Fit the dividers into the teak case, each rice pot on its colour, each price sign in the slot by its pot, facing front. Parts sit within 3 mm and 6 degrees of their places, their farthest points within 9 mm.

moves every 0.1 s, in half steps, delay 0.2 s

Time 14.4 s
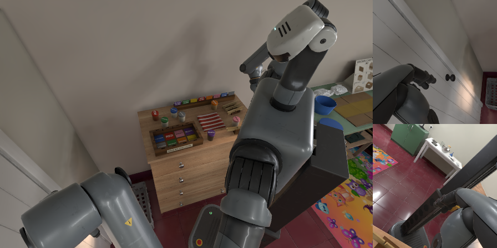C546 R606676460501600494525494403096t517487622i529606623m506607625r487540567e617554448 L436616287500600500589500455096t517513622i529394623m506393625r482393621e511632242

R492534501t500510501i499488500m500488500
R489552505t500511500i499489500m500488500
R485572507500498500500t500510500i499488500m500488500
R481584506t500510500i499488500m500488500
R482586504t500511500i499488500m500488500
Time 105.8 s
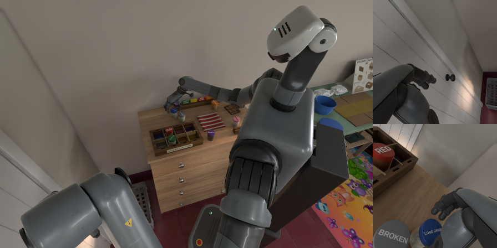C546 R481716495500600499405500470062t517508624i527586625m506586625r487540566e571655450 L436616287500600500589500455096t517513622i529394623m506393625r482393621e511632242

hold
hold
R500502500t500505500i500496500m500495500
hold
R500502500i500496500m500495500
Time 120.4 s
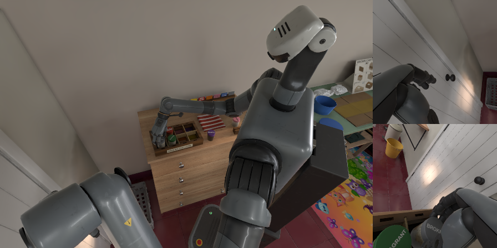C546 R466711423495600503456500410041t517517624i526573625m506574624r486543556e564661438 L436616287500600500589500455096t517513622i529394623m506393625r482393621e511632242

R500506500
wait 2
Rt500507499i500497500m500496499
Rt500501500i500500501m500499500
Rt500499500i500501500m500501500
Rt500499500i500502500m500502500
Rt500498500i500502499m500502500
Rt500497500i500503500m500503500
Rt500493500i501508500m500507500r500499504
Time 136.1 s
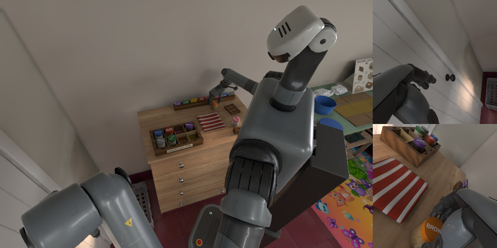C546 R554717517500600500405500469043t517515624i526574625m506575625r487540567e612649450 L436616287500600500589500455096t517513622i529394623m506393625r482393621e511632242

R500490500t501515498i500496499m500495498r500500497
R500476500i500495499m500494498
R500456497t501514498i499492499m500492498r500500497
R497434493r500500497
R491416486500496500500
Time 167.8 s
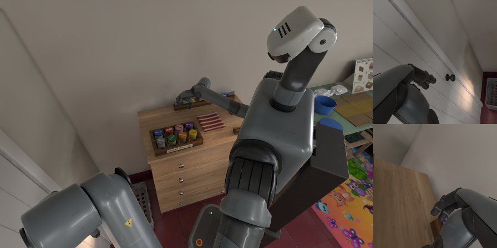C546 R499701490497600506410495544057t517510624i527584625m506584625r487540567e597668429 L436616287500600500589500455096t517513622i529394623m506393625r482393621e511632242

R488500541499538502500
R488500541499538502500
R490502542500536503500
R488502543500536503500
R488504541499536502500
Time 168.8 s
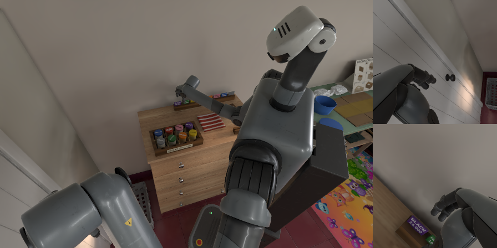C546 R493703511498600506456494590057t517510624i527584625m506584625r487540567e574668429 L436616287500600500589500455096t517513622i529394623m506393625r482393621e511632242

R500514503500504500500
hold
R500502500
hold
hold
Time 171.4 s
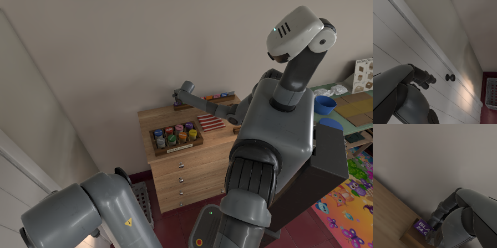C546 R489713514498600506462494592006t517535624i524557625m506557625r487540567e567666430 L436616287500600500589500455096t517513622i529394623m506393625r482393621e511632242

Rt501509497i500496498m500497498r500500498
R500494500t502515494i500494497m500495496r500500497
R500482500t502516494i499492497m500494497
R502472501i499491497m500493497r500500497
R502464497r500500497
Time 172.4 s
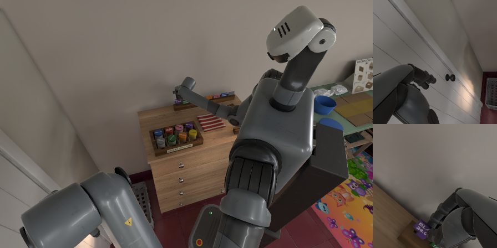C546 R490703510498600506462493592000t517538623i524554625m506553624r487540561e570668428 L436616287500600500589500455096t517513622i529394623m506393625r482393621e511632242

R534496401e571514467
R534498401r500501499e564512460
R531498402498498499500e565504468
R529502408e560502472
R528506417r500501499e549500463
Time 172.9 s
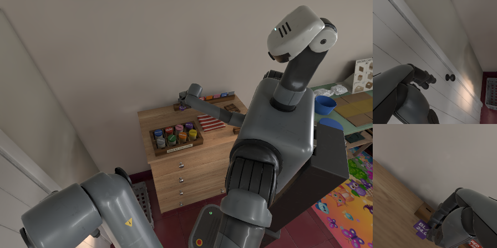C546 R498700488497600507461493592000t517538623i524554625m506553624r487540558e587672419 L436616287500600500589500455096t517513622i529394623m506393625r482393621e511632242

R522514435e535500461
R515520452e525500472
R507522473e519498491
R503518492e513498509
R500512503
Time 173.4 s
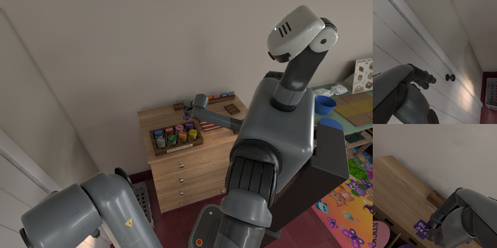C546 R505702466498600506460493592000t517538623i524554625m506553624r487542557e599672410 L436616287500600500589500455096t517513622i529394623m506393625r482393621e511632242

hold
R500500500
hold
hold
hold
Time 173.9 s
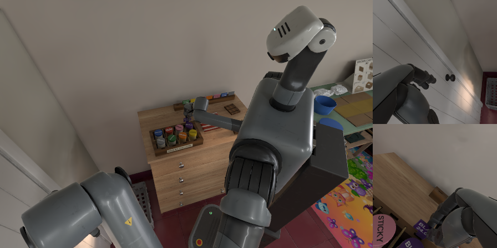C546 R505705465498600506460494592000t517538623i524554625m506553624r487542557e601672411 L436616287500600500589500455096t517513622i529394623m506393625r482393621e511632242

R498504503499502502500
R497508508499502504500
R498508506
R502506501
R501506498500502500500
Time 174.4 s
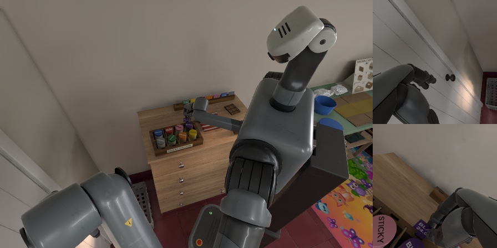C546 R505705465497600506461494592000t517538623i524554625m506553624r487542557e601672411 L436616287500600500589500455096t517513622i529394623m506393625r482393621e511632242

R500506500
R500506500
R500506500
hold
hold
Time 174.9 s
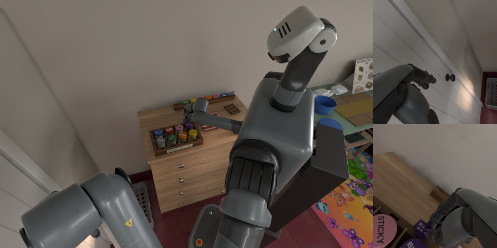C546 R505707466496600506462493592000t517538623i524554625m506553624r487542557e601672410 L436616287500600500589500455096t517513622i529394623m506393625r482393621e511632242

R500500500
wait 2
R499504502498500499500
R499508504494500498500
R499508504494500498500
R499508502494500498500
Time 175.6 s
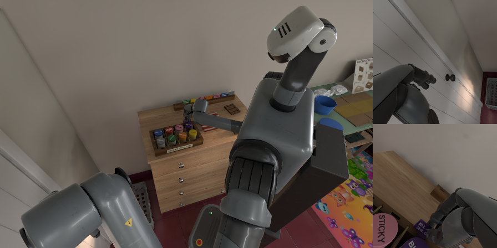C546 R505708466497600505462494592000t517538623i524554625m506553624r487542557e601672410 L436616287500600500589500455096t517513622i529394623m506393625r482393621e511632242

hold
hold
hold
Rt498496500i500503501m500503500r500501500
Rt498495499i500503500
Rm500503500
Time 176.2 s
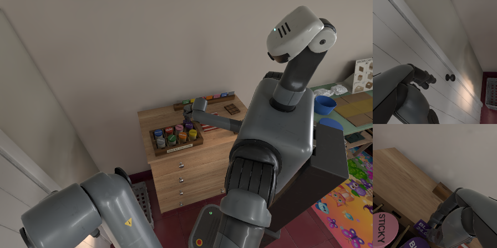C546 R505710466498600501462498592000t517538623i524554625m506553624r487542557e599672411 L436616287500600500589500455096t517513622i529394623m506393625r482393621e511632242

Rt499497499i500503500m500503500
Rt500500501i500503500m500503499
Rt500501501i500503500m500503500
Ri500503500m500504500
Ri500503500m500504501
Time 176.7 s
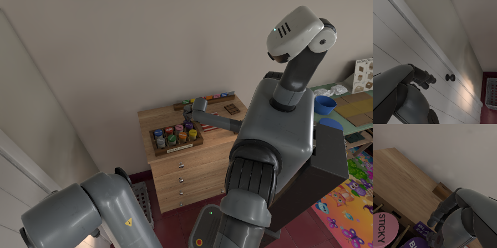C546 R505710466498600501462498592008t515533622i524558625m506558624r486543557e599672411 L436616287500600500589500455096t517513622i529394623m506393625r482393621e511632242

Ri500503500
hold
hold
R502490501t502497500i500499500r500497510
R500480503i500499500m500499500
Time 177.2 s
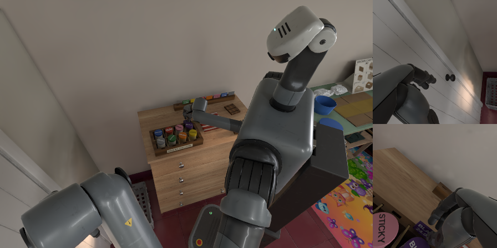C546 R505710466498600501462498592011t515535623i525562625m506562625r486543557e599672411 L436616287500600500589500455096t517513622i529394623m506393625r482393621e511632242

R501468508
R506460519
R516466543
R521476567503502500500
R528488587e507490542
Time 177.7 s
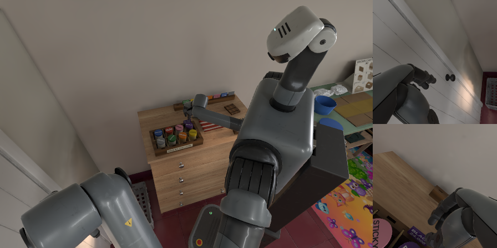C546 R505703468498600501462498592014t517532623i525562625m506562625r487540567e599672412 L436616287500600500589500455096t517513622i529394623m506393625r482393621e511632242

R530496595503502500500e509486546
R531500601
R532502599503502500500
R532502599
R530502595504502501500
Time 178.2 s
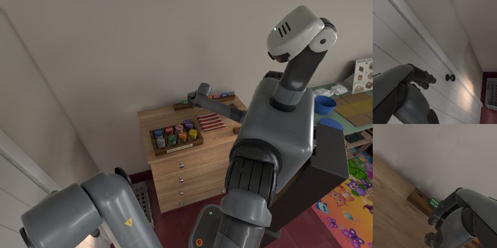C546 R512700488498600503463497593014t517532623i525562625m506561625r487540567e600669423 L436616287500600500589500455096t517513622i529394623m506393625r482393621e511632242

R528506591
R525508582502502501500
R522514565502502501500
R515518548503502500500
R510520524503502500500
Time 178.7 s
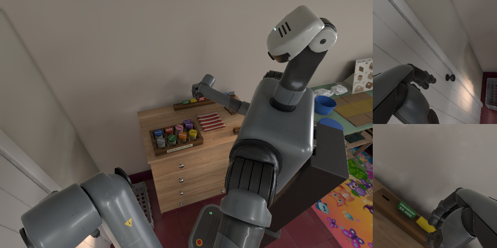C546 R520702516498600504465495593014t517532623i525562625m506561625r487540567e599666433 L436616287500600500589500455096t517513622i529394623m506393625r482393621e511632242

R504516508
R500510500
hold
hold
hold
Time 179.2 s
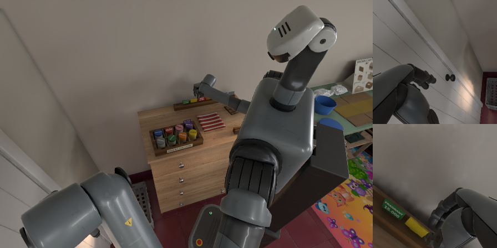C546 R522706522498600506466494594014t517532623i525562625m506561625r487540567e598665435 L436616287500600500589500455096t517513622i529394623m506393625r482393621e511632242

R485508504t500495500i501506500m500506500
R473518510t500494500
R477524508t500495500
R492524501
R501520498
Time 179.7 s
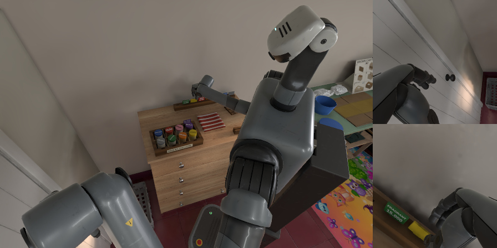C546 R519708524498600506466494594023t517527623i525567625m506566625r487540567e595665436 L436616287500600500589500455096t517513622i529394623m506393625r482393621e511632242

R503516500e503498502
hold
hold
hold
hold
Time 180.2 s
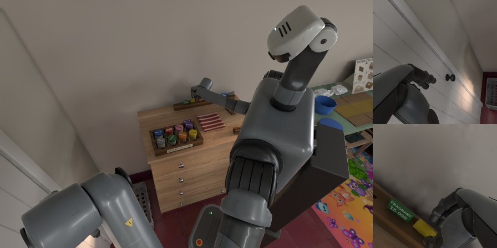C546 R519712524498600506466494594025t517526623i525568625m506567625r487540567e594665436 L436616287500600500589500455096t517513622i529394623m506393625r482393621e511632242

R500502500t500505500i499494500m500495500
hold
R500502500i499493499m500495500
Rt500504500i499493499m500495500
Rt500503500i499494500m500495500
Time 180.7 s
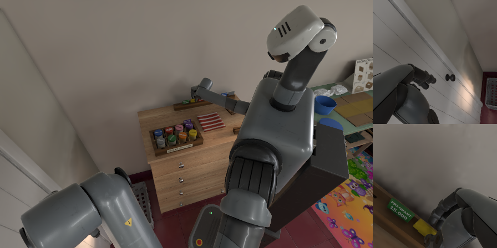C546 R518713524498600506466494594017t517530623i525563625m506563625r487540567e594665436 L436616287500600500589500455096t517513622i529394623m506393625r482393621e511632242

Rt500503500m500495500
Rt500504500i500495500m500495500
Rt500504500i499495500m500495500
Rt500504500m500494500
Rt500502500i500499499
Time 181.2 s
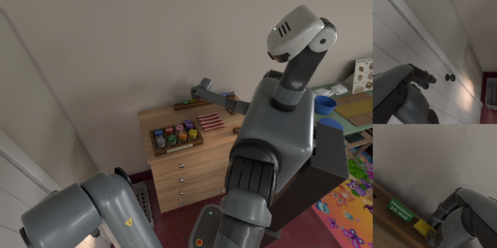C546 R518713524498600506466494594004t517535623i524555625m506556625r487540567e594665436 L436616287500600500589500455096t517513622i529394623m506393625r482393621e511632242

Rt500505498i500496498m500498498r500500499
R501492498t501512496i499494497m500497497r500500497
R501480498t502516494i499491497m500495496
R500468500r500500497
R501460498500496500500m500494497r500500497
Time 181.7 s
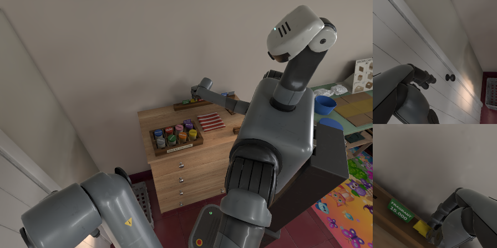C546 R518712523498600506466494594000t517537623i524553625m506553624r487540565e594665436 L436616287500600500589500455096t517513622i529394623m506393625r482393621e511632242

R501456491500490500500r500500497
R501456481500482500500r500500497
R498464472500472500500r500500497
R499472464500464500500
R498480462500462500500r500501498
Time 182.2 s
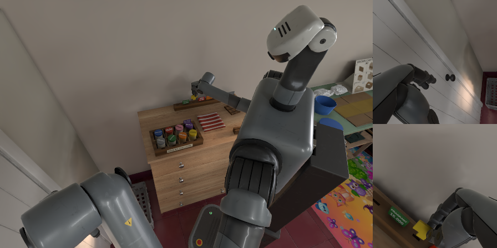C546 R518701521497600506457493590000t517537623i524553625m506553624r487540560e597664437 L436616287500600500589500455096t517513622i529394623m506393625r482393621e511632242

R499488460500462500500
R499492460499460502500
R499494460497460500500i499491496r500501499
R498496462498460499500
R499498460500462500500
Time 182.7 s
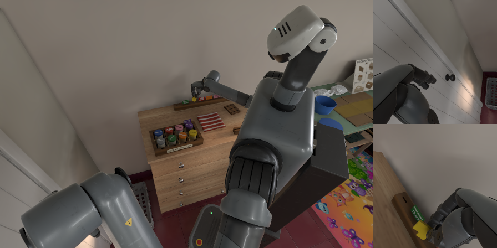C546 R518697510495600505428493569000t517537623i524553625m506553624r487541558e609660438 L436616287500600500589500455096t517513622i529394623m506393625r482393621e511632242

R499500460499462502500r500501499
R499500460499460502500
R498498462499460502500
R499498460500462500500
R498498462500462500500
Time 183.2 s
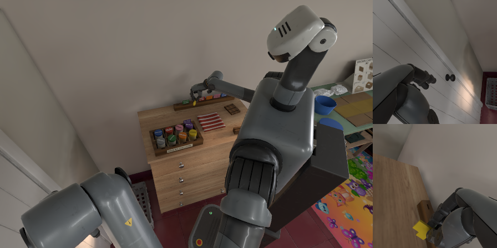C546 R517697499494600503408493538000t517537623i524553625m506553624r486542557e617654441 L436616287500600500589500455096t517513622i529394623m506393625r482393621e511632242

R498500462498460499500
R498498462497460500500
R498498459499462502500
R499498460500462500500
R499498460500460500500
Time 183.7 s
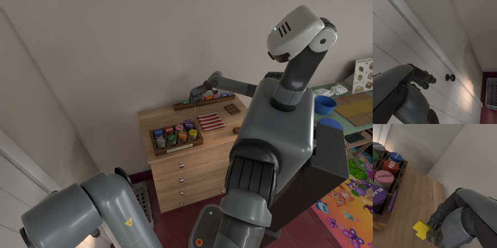C546 R517697490494600501400494506000t517537623i524553625m506553624r486543557e621648445 L436616287500600500589500455096t517513622i529394623m506393625r482393621e511632242

R496498460500460500500
R496500460500462500500
R498500462500462500500
R499500460498460499500
R499498460498460499500
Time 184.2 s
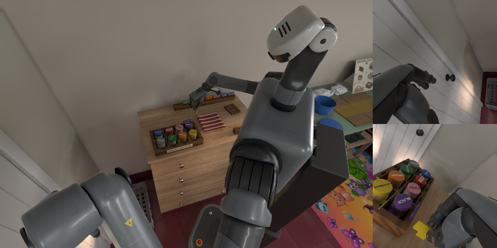C546 R516696478494600499406494467000t517537623i524553625m506553624r486543557e621644449 L436616287500600500589500455096t517513622i529394623m506393625r482393621e511632242

R498498462499462502500
R498498459499462502500
R498498459500460500500
R499500460498460499500
R498500462498460499500
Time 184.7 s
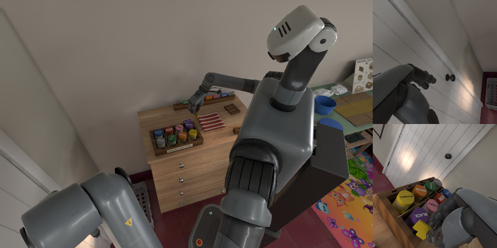C546 R516696467494600496424493436000t517537623i524553625m506553624r486543557e617643453 L436616287500600500589500455096t517513622i529394623m506393625r482393621e511632242

R496498460500462500500
R496498460500462500500
R499498460500460500500
R499498460500460500500
R498498459500462500500
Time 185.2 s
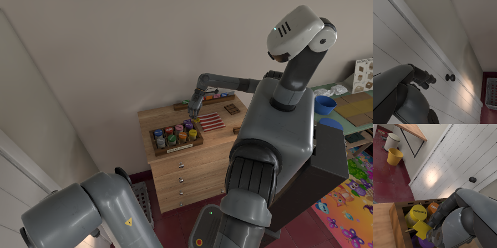C546 R516696456497600495452494413000t517537623i524553625m506553624r486543557e611643456 L436616287500600500589500455096t517513622i529394623m506393625r482393621e511632242

R498500459498462499500
R498500459498462499500
R496500460500462500500m500495498
R496500460500460500500
R499502460500460500500
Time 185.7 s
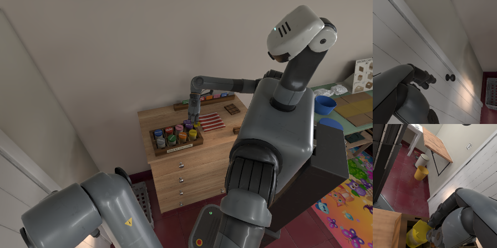C546 R515696445499600494486493401000t517537623i524553625m506553624r486543557e603643459 L436616287500600500589500455096t517513622i529394623m506393625r482393621e511632242

R498506459500462500500
R498508459500462500500
R497512463500464500500
R499516467500468500500
R500522473500474500500
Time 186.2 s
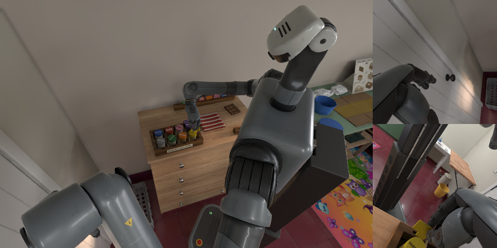C546 R515697434501600494523494403000t517537623i524553625m506553624r486543557e593645460 L436616287500600500589500455096t517513622i529394623m506393625r482393621e511632242

R500528480500480500500
R499528487
R500522497
R500510500500500500500
hold
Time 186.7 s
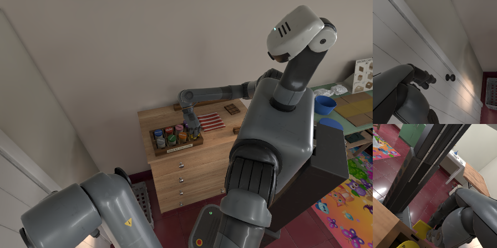C546 R514703429503600494540494408000t517537623i524553625m506553624r486543557e587648458 L436616287500600500589500455096t517513622i529394623m506393625r482393621e511632242

R500500500
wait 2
R502506501500510497500
R502512501499518494500
R502512501
R500508500501504498500
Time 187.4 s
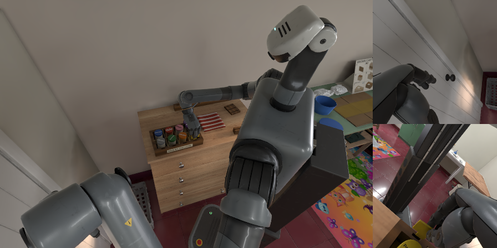C546 R514705429503600494537493407000t517537623i524553625m506553624r486543556e587648458 L436616287500600500589500455096t517513622i529394623m506393625r482393621e511632242

R500506500
R500506500
R500506500
R500506500
hold
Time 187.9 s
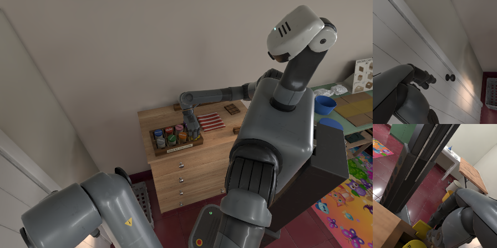C546 R515707429505600494532493405000t517537623i524553625m506553624r486543557e587649457 L436616287500600500589500455096t517513622i529394623m506393625r482393621e511632242

hold
hold
R501502498502500501500
R502506497504502501500
R502508497504502501500
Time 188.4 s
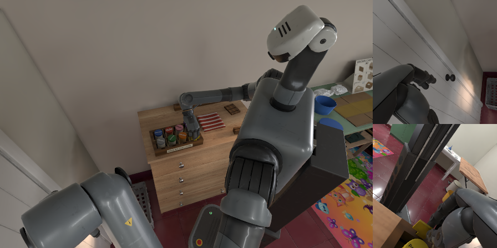C546 R515708429505600494532493405000t517537623i524553625m506553624r486543556e587649457 L436616287500600500589500455096t517513622i529394623m506393625r482393621e511632242

R501506498504500501500
hold
R498500499502500501500
R500500500
hold
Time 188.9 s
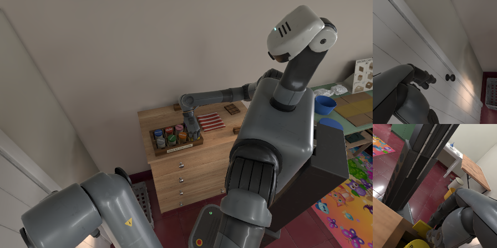C546 R515710429504600498531496405000t517537623i524553625m506553624r486543556e588650457 L436616287500600500589500455096t517513622i529394623m506393625r482393621e511632242

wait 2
Rt499498500i500503501m500503500
Rt499497500
Rt499496500m500503500
Ri500503501m500503500
Rt500499500i500503500m500503500
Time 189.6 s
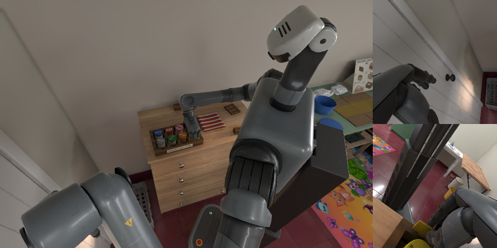C546 R515710429504600498531497405003t516536623i524555625m506555624r486543556e588650457 L436616287500600500589500455096t517513622i529394623m506393625r482393621e511632242

Rt500501500i500503500m500503499
Ri500503500m500504500
Ri500503500m500504500
Ri500503500m500503501
Ri500503500
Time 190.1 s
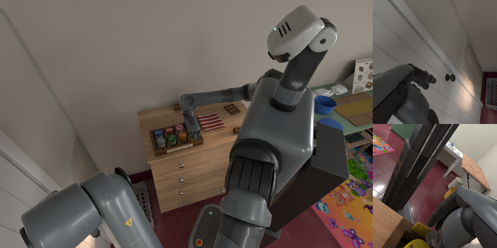C546 R515710429504600498531497405009t516534623i525559626m506560624r486543556e588650457 L436616287500600500589500455096t517513622i529394623m506393625r482393621e511632242

Ri500503500
Ri500503500
R500498500t501497501i500500499m500499500r500498507
R500490500
R500480500
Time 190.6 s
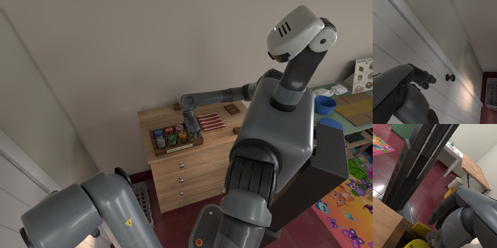C546 R515710429504600498531497405012t516535623i525563626m506563625r486543556e588650457 L436616287500600500589500455096t517513622i529394623m506393625r482393621e511632242

R501470506500504500500t500499500r500500505
R503466512500510500500
R506472522500520500500r500500503
R508480530498528499500
R510486537498532499500
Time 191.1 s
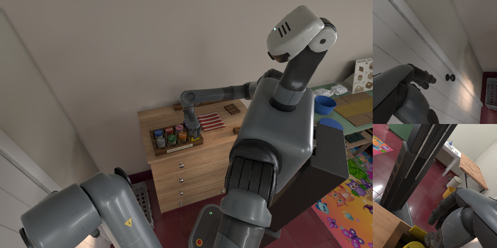C546 R515704430503600498528497404014t517532624i525562625m506562625r487541566e590648458 L436616287500600500589500455096t517513622i529394623m506393625r482393621e511632242

R511490543500536500500
R510496544499538502500
R508498543499538502500
R510498541500538500500
R511500543500538500500
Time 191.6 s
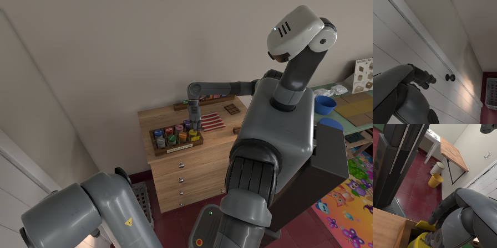C546 R517700438503600497502497400014t517532624i525562625m506562625r487541567e600644459 L436616287500600500589500455096t517513622i529394623m506393625r482393621e511632242

R511502543500538500500
R511502543500538500500
R510500544500538500500
R510500544500538500500
R511500543500538500500
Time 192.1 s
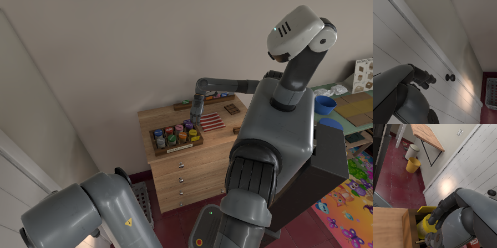C546 R520700451501600495463496407014t517532624i525562625m506562625r487541567e610642457 L436616287500600500589500455096t517513622i529394623m506393625r482393621e511632242

R510502541500538500500
R510502541502538501500
R511500543502538501500
R511500543500538500500
R510500541500538500500
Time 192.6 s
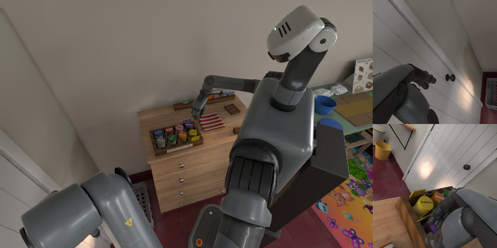C546 R522700461499600495436496424014t517532624i525562625m506562625r487541567e618641454 L436616287500600500589500455096t517513622i529394623m506393625r482393621e511632242

R510502541502538501500
R510502541502538501500
R511500543500538500500
R510500541500536500500
R508500543502536501500
